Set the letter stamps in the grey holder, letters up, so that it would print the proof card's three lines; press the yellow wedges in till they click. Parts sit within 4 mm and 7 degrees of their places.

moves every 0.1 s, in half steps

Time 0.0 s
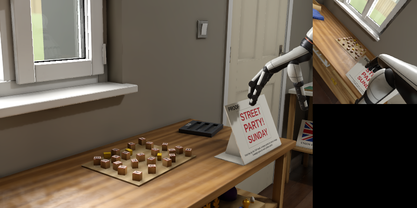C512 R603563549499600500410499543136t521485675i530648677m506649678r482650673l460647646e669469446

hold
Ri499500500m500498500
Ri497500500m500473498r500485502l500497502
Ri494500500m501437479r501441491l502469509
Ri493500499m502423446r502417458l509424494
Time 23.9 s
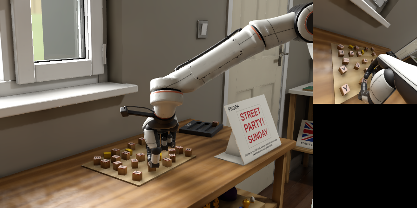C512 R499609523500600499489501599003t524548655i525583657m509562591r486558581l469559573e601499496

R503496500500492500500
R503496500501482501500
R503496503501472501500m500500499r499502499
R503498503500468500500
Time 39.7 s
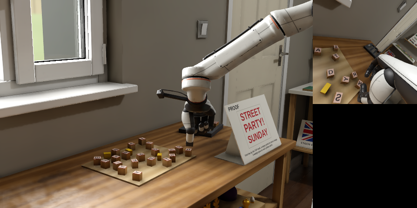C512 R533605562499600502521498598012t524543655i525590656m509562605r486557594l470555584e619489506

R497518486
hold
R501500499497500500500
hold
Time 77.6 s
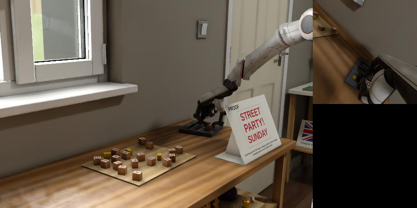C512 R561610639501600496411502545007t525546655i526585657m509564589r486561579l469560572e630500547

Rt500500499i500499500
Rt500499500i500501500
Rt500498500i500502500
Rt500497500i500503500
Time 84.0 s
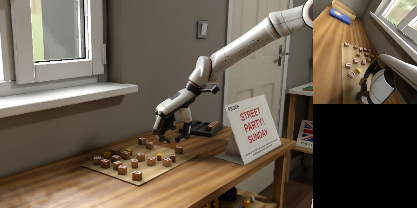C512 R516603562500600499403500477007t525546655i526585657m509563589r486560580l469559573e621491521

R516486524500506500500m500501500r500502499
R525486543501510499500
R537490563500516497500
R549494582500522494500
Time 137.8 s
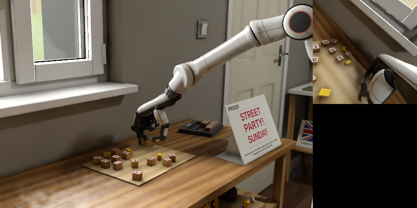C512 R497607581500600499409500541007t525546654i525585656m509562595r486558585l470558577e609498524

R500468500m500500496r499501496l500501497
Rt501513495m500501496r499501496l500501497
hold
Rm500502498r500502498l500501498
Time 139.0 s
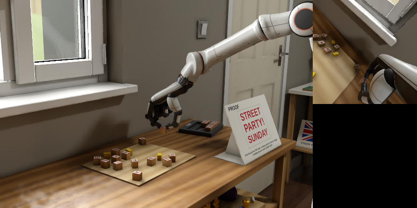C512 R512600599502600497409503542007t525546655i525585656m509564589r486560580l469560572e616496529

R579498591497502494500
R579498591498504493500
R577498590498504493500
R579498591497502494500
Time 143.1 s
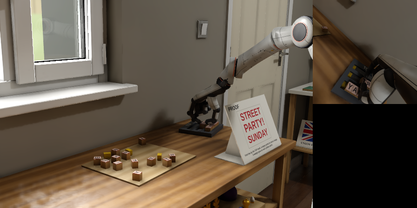C512 R555609648500600496411502546009t524545655i525587658m509564589r485561579l469560572e627506553

Rt500499500m500498506r500499502l500499502
Ri500501499m500497510r500497509l501497507
Rt500501500m500498511r500498507l501498505
R500492497m500500509l501498507
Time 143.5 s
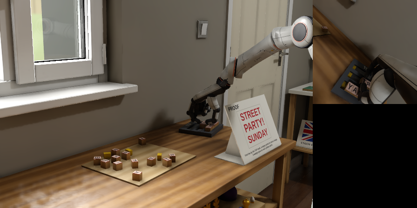C512 R555609648500600496411502546009t525545655i525588657m509561600r485558586l469557578e627506553

R500478494m500501506r501498505l501499506
R492468479
R480468454500498500500m500500502r500498504
R466476426t500498500i499502500r500500503l500499501
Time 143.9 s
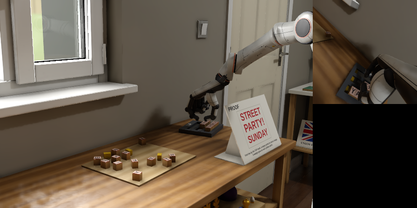C512 R552604641500600496411502546009t525545655i525589657m509562605r486556591l470556584e627502549

R455482402500498500500
R450490390501496501500t500498500r500501502
R449496388
R449498388500498500500
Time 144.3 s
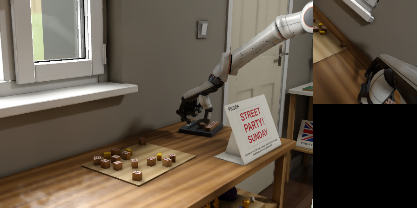C512 R540602618500600497410501545012t524543655i524591657m509562605r486557594l469555584e627494535

R449498388499496499500
R448498387500496500500
R449498388500496500500
R449496388500496500500
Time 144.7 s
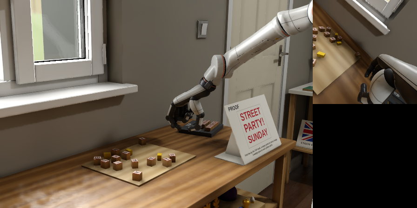C512 R529602594500600498409501542012t524543655i524591657m509562605r486557594l469555584e627490524

R448496387
R448498387500496500500
R449498388
R449498388499496501500
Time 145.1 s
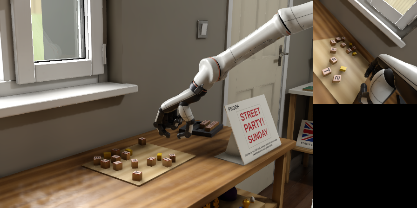C512 R518602572501600499409501541012t524543655i524591657m509562605r486557594l469555584e626488515

R450498390500496503500
R449498388
R449498388499498501500
R449500388499496501500
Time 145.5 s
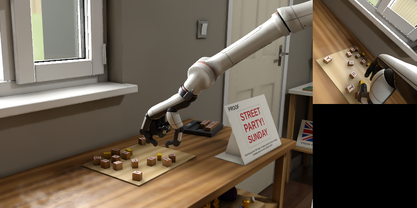C512 R505602545500600500408500538012t524543655i524591657m509562605r486557594l469555584e624487509

R449500388
R448500387499498501500
R449500391500498500500
R456506401500498500500
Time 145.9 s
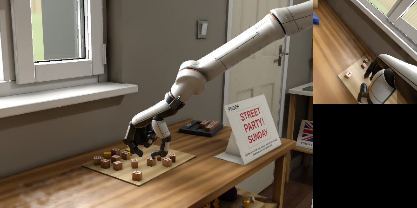C512 R494603521501600501407501537012t524543655i524591657m509562605r486557594l469555584e618489503

R464510416499498501500
R477514445
R488516472499498501500
R495512490
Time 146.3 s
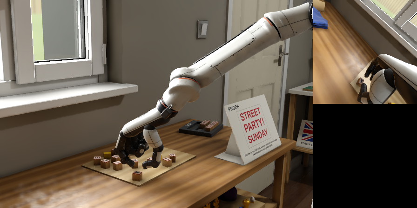C512 R489606510501600501407501536012t524543655i524591657m509562605r486557594l469555584e612492500

R501506499
hold
hold
hold
hold
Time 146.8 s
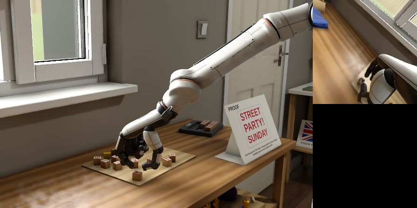C512 R489607510500600500407500536012t524543655i524591657m509562605r486557594l469555584e611492500

hold
R503498503
hold
R503496503
hold
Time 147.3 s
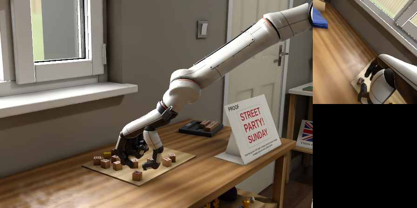C512 R489607511500600500407500536012t524543655i524591657m509562605r486557594l469555584e612492500

hold
R499510499499500501500
R496520499497502503500
R497520500
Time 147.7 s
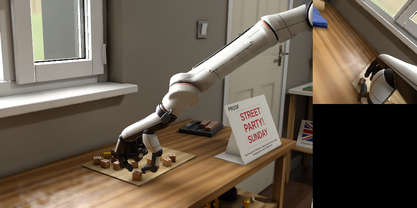C512 R488610510500600499407500537012t524543655i524591657m509562605r486557594l469555584e610493500

R501512501499500501500
hold
hold
hold
R503498500t500504500i501497500
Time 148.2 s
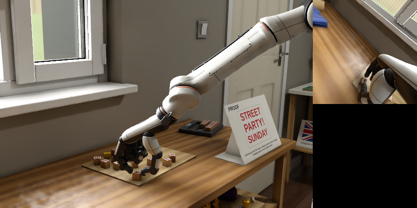C512 R488611510499600499407500536012t524543655i524591657m509562605r486557594l469555584e609493500

Rt500506500i501495500
Ri501494500
Ri500494500
Rt500500499i500497498
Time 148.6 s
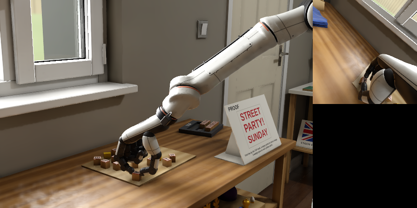C512 R488611510499600499407500536006t524547655i525586658m509562605r486557594l469555584e609493500

Rt501505497i501494496m500500496r500501497l501501497
Rt501510495i502490494m500499495r500500496l501501496
Rt502511495r500500496
R501496501t501513495i502489495m500500495r500500496l501501496
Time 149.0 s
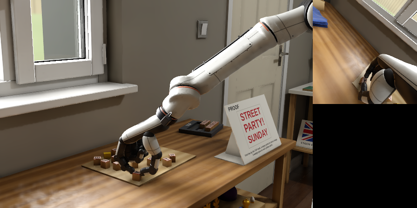C512 R488611510499600499407500536006t525546655i525585656m509561601r486557590l470556581e609493500

R501488501m500500495r500500496
R503478500r500500496l501501497
R503462500m500500496r499501496l500501497
R501454501m500500496r499501496l500501497
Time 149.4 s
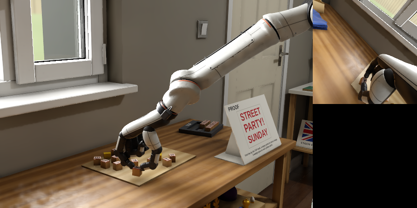C512 R488606510499600499407499536005t524547655i525586657m509561594r486557584l470558576e611492500

R501466501
Rm500501497r500501497l500501497
hold
hold
R507490513m500502498r500502498
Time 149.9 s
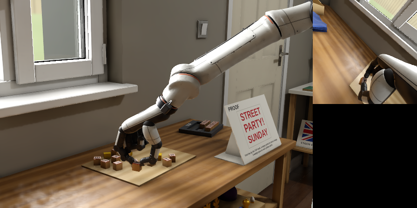C512 R488603510499600499407500536006t524547655i525586657m509562591r486558581l469559573e613491500

R513484527
R524482547499502499500
R533488567r499502499
R543492585499502499500
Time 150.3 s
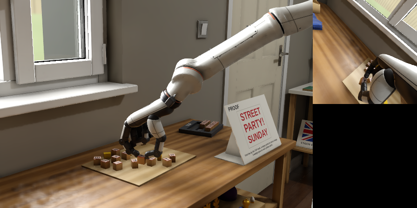C512 R492601520500600498407500537007t524547655i525586657m509564589r486560579l469559572e617490502

R549494599498502496500
R551496603498502496500
R552498608
R551498606500504497500
